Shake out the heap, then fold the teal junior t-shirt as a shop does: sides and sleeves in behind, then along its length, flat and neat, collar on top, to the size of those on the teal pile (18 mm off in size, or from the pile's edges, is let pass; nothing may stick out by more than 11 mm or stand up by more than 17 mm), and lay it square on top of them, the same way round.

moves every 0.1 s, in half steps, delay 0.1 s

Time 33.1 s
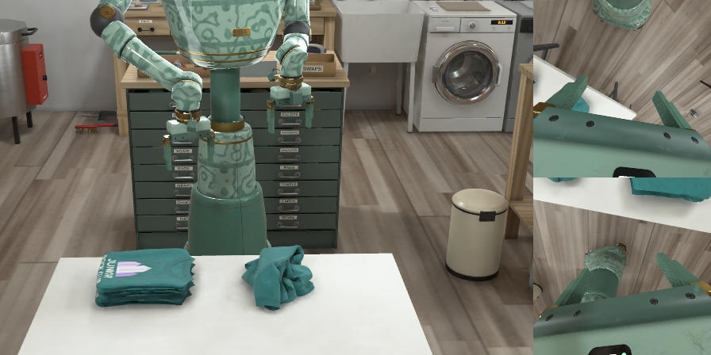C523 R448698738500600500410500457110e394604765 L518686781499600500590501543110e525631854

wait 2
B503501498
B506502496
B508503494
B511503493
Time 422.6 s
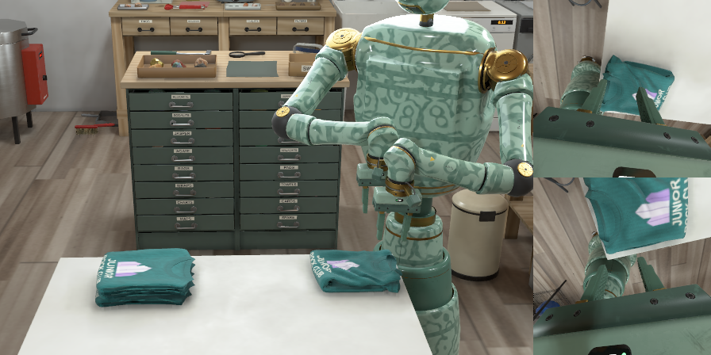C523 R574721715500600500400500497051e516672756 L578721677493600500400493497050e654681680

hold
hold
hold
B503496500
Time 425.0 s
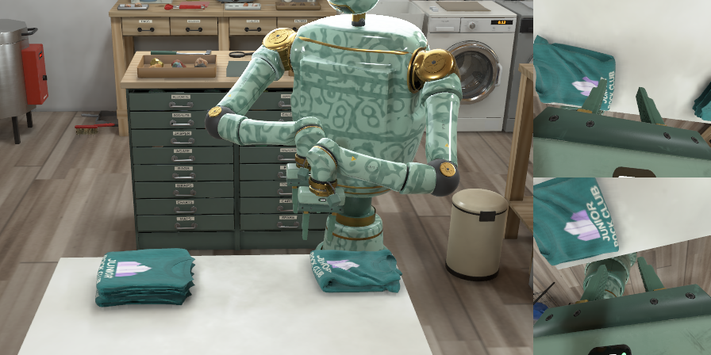C523 R528721714500600500400500497051e470672756 L532721676493600500400493497050e608681680

R502508499501500498500 L501506502501500496500
R504516499499500496500 L503516503500500494500
R506522500500500492500 L503522503500500492500
R506526500500500492500 L505526503501500490500
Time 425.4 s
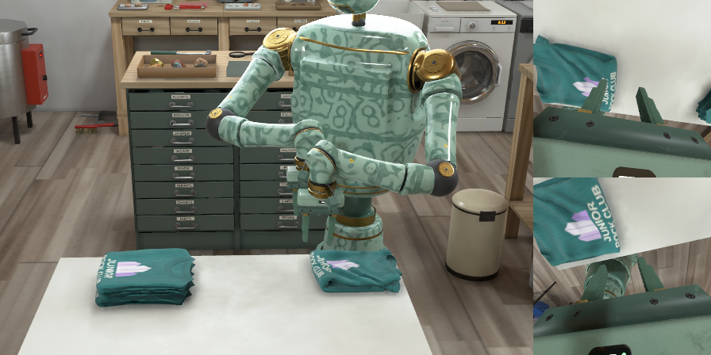C523 R529724714503600500400503497051e470675757 L533724677497600500400497497050e606682681

R507530498501500490500 L505528505499500487500
R509532496501500490500 L505530505500500485503
R509534496501500490500 L505530505500500485500
R509534496499500489503 L507532506502500486500
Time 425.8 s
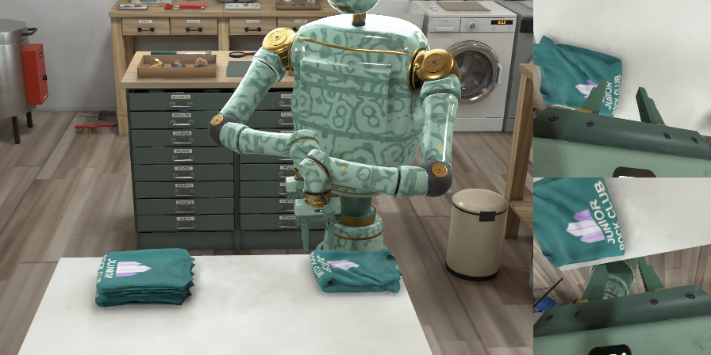C523 R530730713510600501401510497051e472679760 L533730677506600500400506497053e603682681

R509534498499500489500 L505532505501500488500
R509532498501500490500 L505530505499500487500
R509530496501500490500 L505528505499500487500
R509526496500500492500 L505526505501500488500
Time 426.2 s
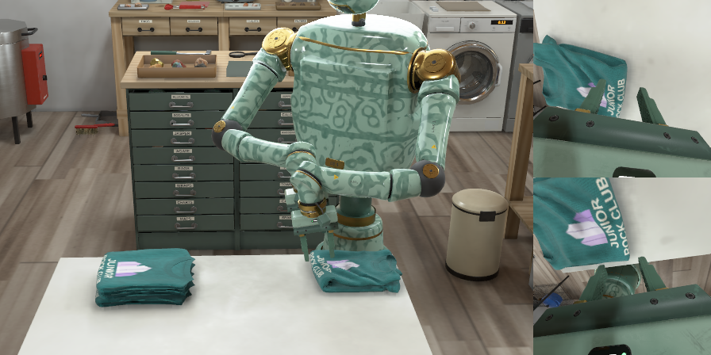C523 R532737713517599501402517497054e474684764 L534736679515599500401515497053e599683683

R507524498500500492500 L505520503501502490500
R504518499500500494500 L503516503500502492500
R502510501 L501510502499500496500
R502502501
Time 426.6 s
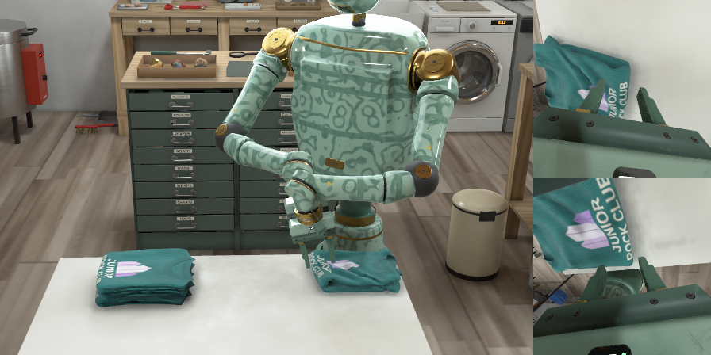C523 R533742712522598501403522497054e475687766 L535741679523597501403523498053e596684685

hold
hold
hold
hold
R500516500 L501512502499500502500
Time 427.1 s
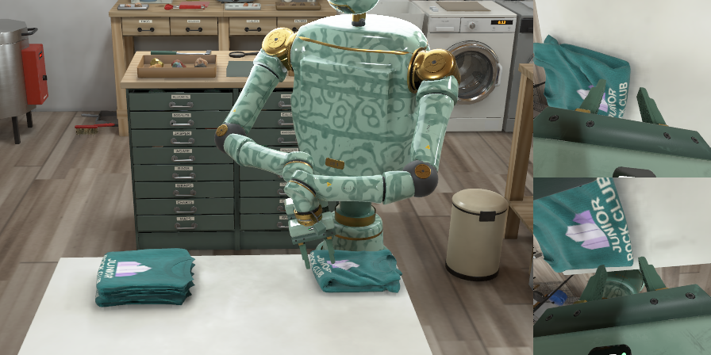C523 R533742712522598501402522497054e476688766 L535741679522597501403522497053e596684685

R498530499499500502500 L503524505499500504500
R498536499499500504500e516518508 L502528507
R500532500499500504500 L501526504501500504500
R500530500 L501526504
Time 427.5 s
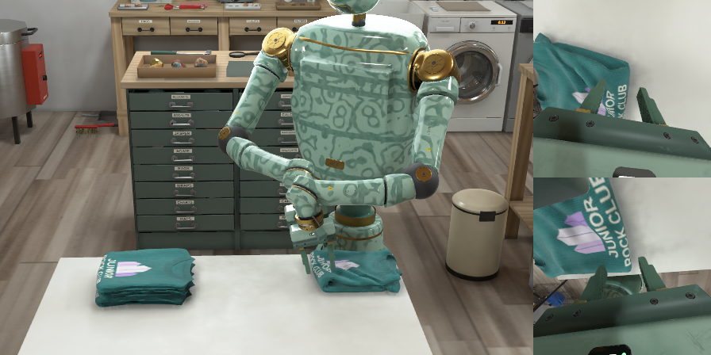C523 R533749712520598501402520497054e478690768 L535747680520598501402520497053e597687687

R500526500499500502500 L502524501499500502500
R500520500 L500520500
R500518500 L500518500
R500516500 L500518500
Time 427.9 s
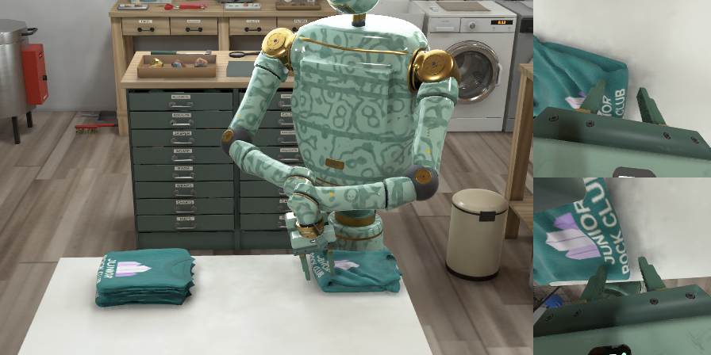C523 R533753712519598501402519497054e480692768 L535751680519598501402519497053e597688688

R500514500 L499518498
R500514500 L497516497
R500512500 L495514495
R500508500 L496514493
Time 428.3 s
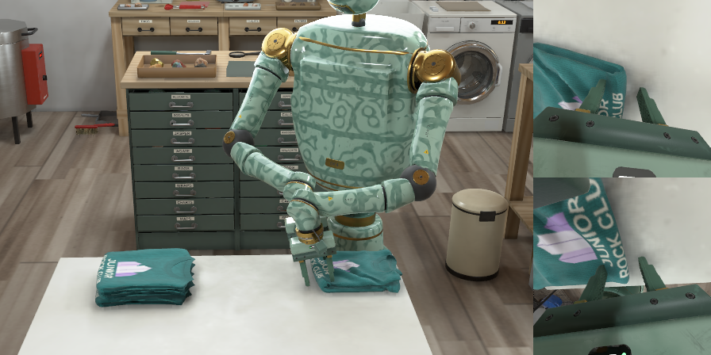C523 R533757712519598501402519497054e481693769 L535755679519598501402519497053e595689690

R500506500 L496510493
L497506495
hold
hold
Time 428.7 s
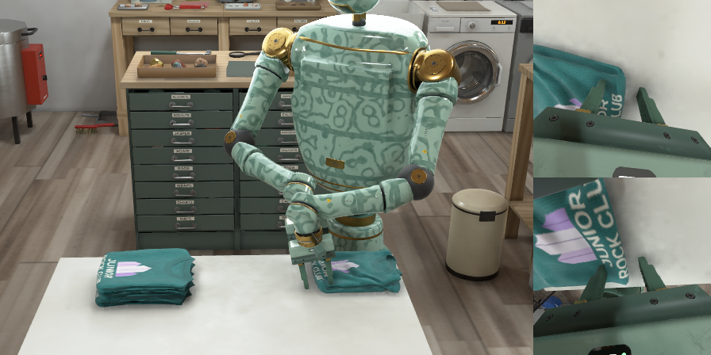C523 R533757712519598500402519497053e481693769 L534756679519598501402519498052e594689690

hold
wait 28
R500506500502500494500 L499504498499500496500
R502506501501500490493 L501506498498500491494
R504506501501500488500 L502506499499498489500
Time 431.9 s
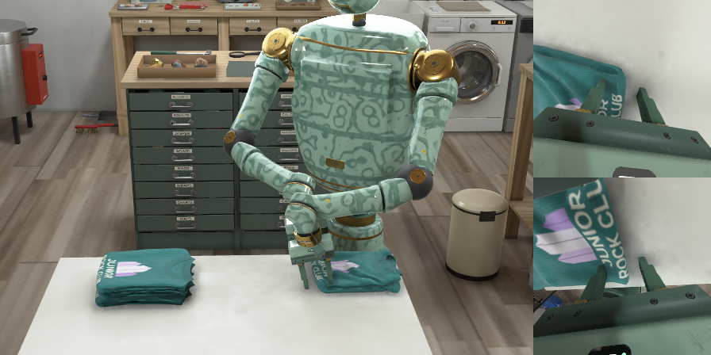C523 R533757712521598500402521497047e481693769 L534756679522598500402522498045e593689691

R508506502501500488493 L507506498500498492495
R510508501501500490500 L509506498500500492500
R512506501501500490493 L511506499501500490494
R515506500502500486500 L513506499501500488500
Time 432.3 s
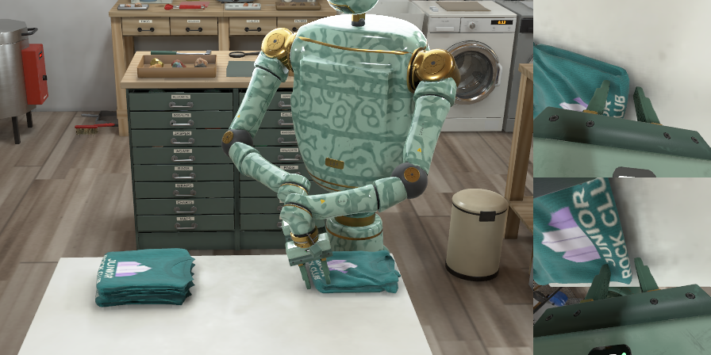C523 R533757712526597501403526497034e480693770 L535756679527596500404527498034e591688691

R515506500500500485492 L513506499501500488493
R516506500500500484493 L515506498500500485500
R515506500501500482493 L515506500500500484492
R516506500502500478500 L516506500501500480500
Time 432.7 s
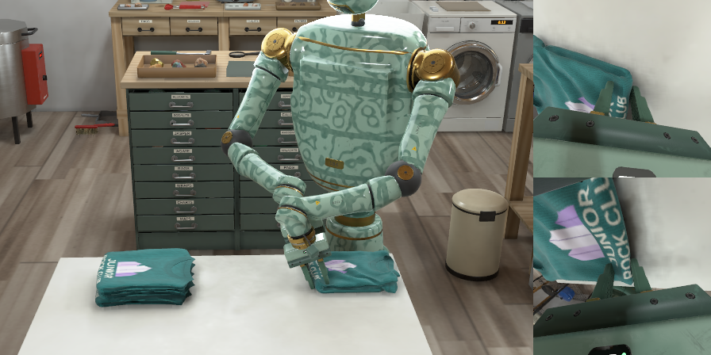C523 R534757712534594501406534497029e480694772 L536756679535594501406535498021e587687692

R516506500502500478492 L515504500502500478492
R515504500500500484500 L515504500501500482500
R512502501499500489495 L513502499501500490494
R512502501 L511502499
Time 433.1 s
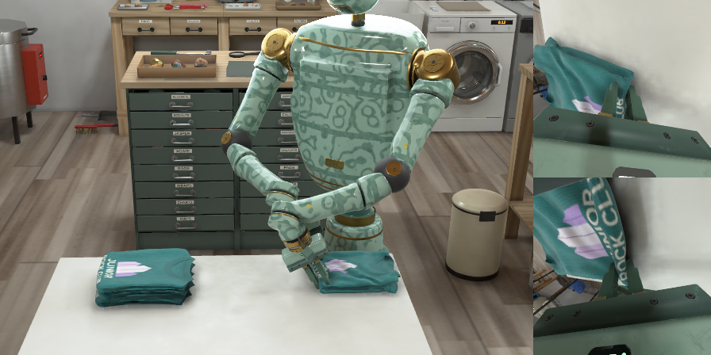C523 R536757712546589501411546498012e480695774 L538756679546589501411546498012e580685694

R508500500 L508500500
hold
hold
L502502501500500500496
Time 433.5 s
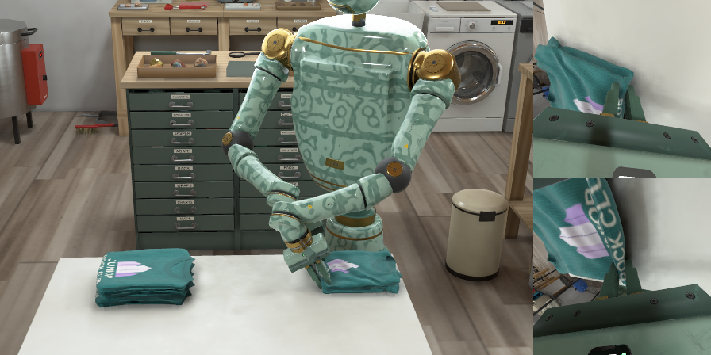C523 R537757712547588501412547497012e480695774 L539756679547588501412547498012e581686694

R500500500500500500495 L502502501500500500492
R502500501 L504500501500500500497
hold
hold
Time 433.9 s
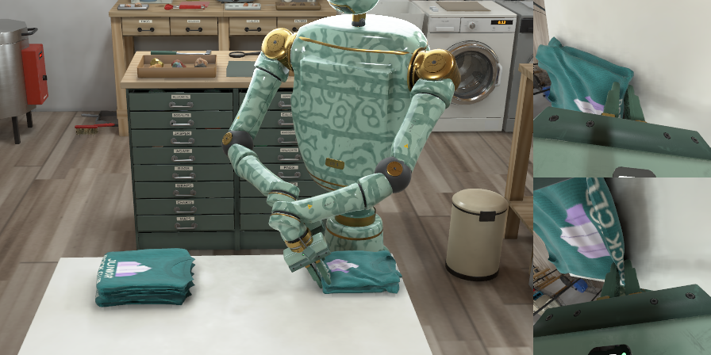C523 R538757712547588501412547498009e480695774 L539755679547588501412547498010e581686694

hold
R500502500500500500495 L502502501500500500495
hold
L500502500500500500495
L500502500499500502495
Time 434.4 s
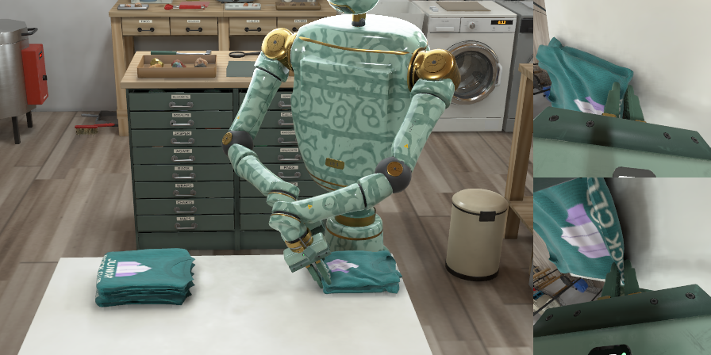C523 R538757712547588501412547497008e480695774 L539755679547588501412547498009e581686694

hold
hold
hold
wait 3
R498498501 L499498502
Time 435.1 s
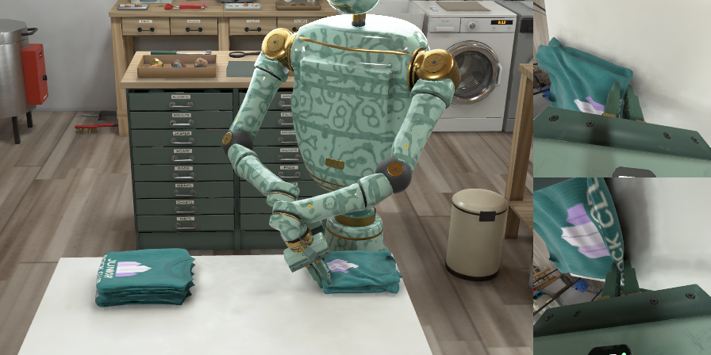C523 R538757712547588501412548497008e480695774 L539755679547588501412547497009e581686694

R496492501 L498492501
R494486500 L496486501
R494480498 L494482500
R494478498 L492478500
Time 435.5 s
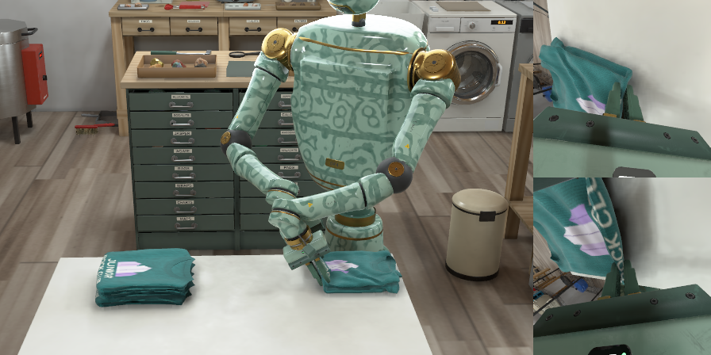C523 R537754712547588501412547498007e479695774 L538753679547588501412547498008e581685693

R494478500 L492476498
R494478500 L494478498
R492480500 L494480500
R494482500 L494482500
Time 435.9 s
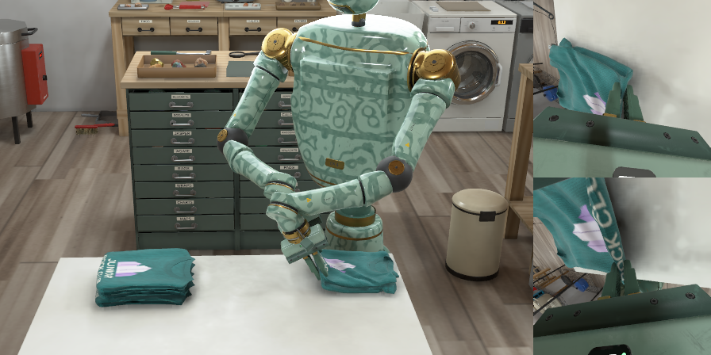C523 R535749712547588501412547498007e476693774 L537748678546589501411546498007e581684692

R496484501 L496484501
hold
L500496500501500498500
hold
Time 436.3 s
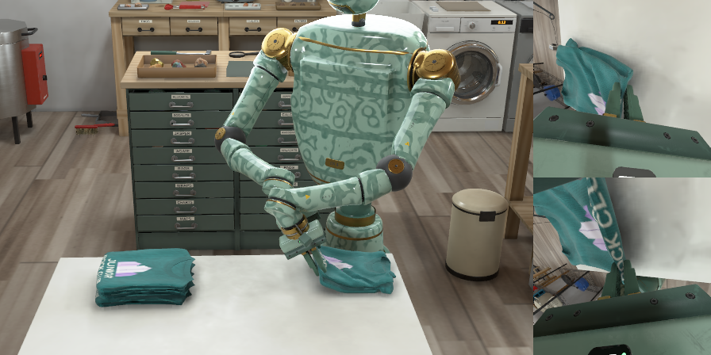C523 R534747712547588501412547498007e475692774 L536746678546589501412547498007e581683691

hold
hold
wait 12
B502498500
B505495500
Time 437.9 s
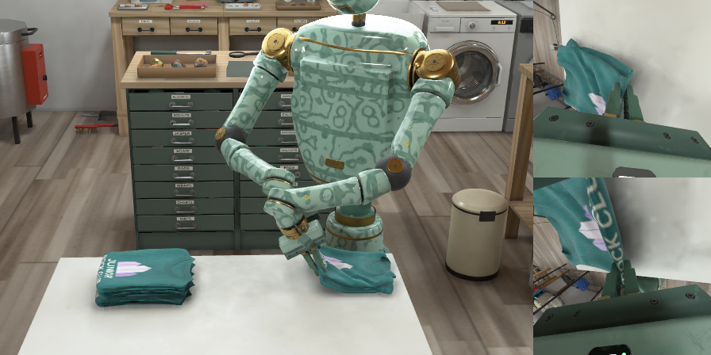C523 R534748712547588501412547498007e475692774 L536746678547588501412547498007e580683691

B508491500
B512488500
B516484500
B519481500
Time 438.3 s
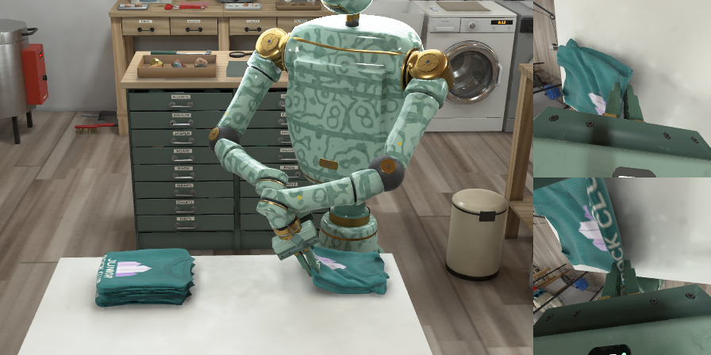C523 R528747710547588501412547498007e468692772 L529746677547588501412547498007e573683690

B522478500
B524475500
B526473500
B527472500
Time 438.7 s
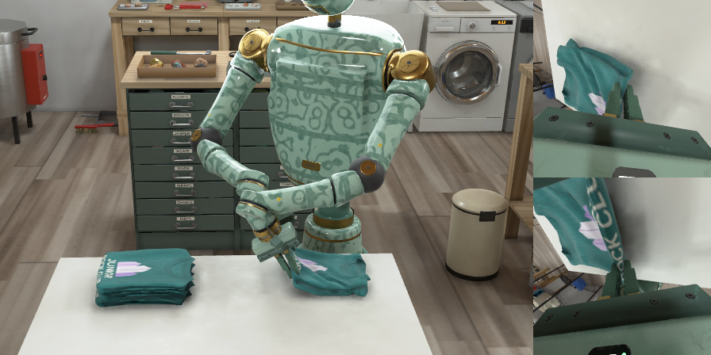C523 R515748708547588501412547498007e458692770 L517746675547588501412547498007e563683688

B528471500
B528470500
B529470500
B528471500
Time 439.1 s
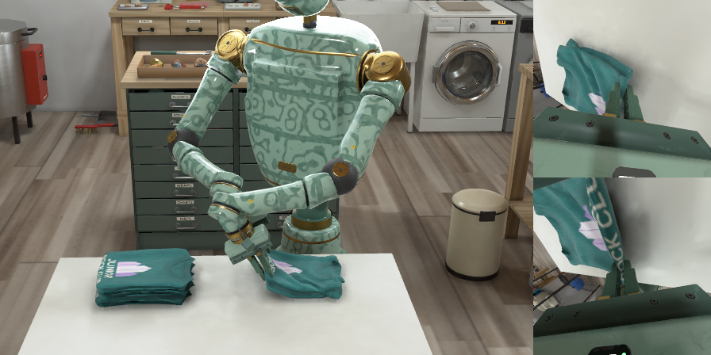C523 R498748705547588501412547498007e441692767 L500746672547588501412547498007e546683685

B527473500
B525474500
R502498501 B523476500
B521479500
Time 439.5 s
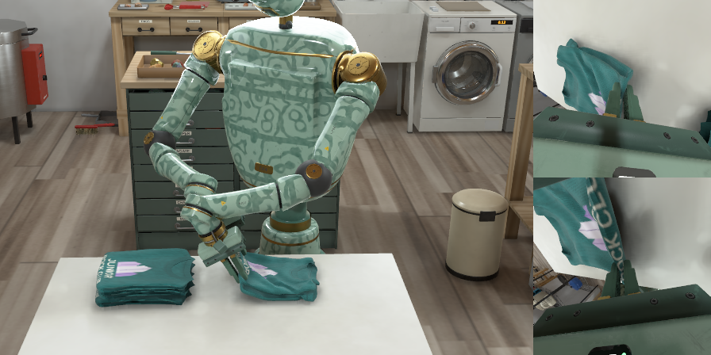C523 R483748702547588501412547498007e425692764 L484746669547588501412547498007e530683682

B518482500
B515485500
B511488500
B507492500
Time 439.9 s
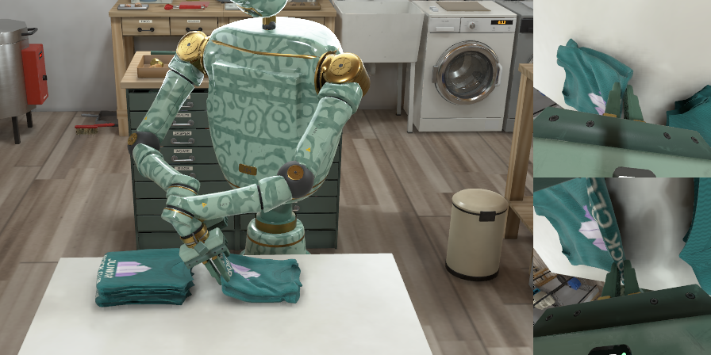C523 R472747700547588501412547498007e412692762 L473746666547588501412547498007e517683679

hold
hold
hold
hold
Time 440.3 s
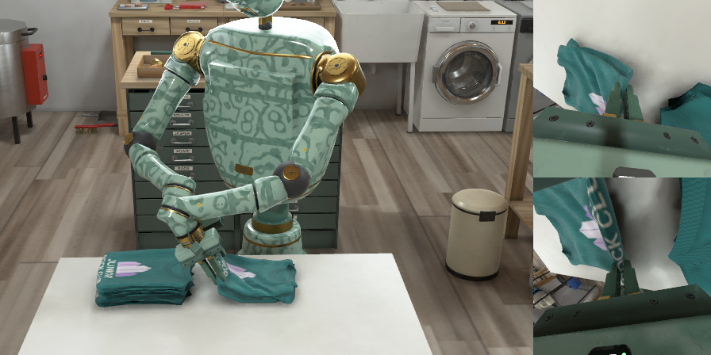C523 R471747699547588501412547498007e411692762 L472746666547588501412547498007e516683679

hold
hold
hold
hold
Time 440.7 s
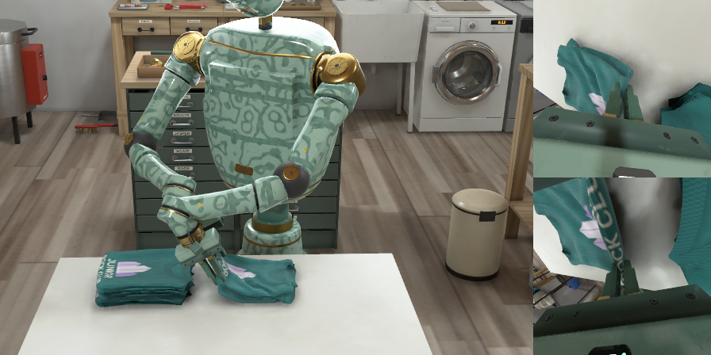C523 R471747699547588501412547498007e411692762 L472746666547588501412547498007e516683679

hold
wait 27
R498492499 L498492499
R496486499499500502500 L496486499499500502500
R494480500 L494480498
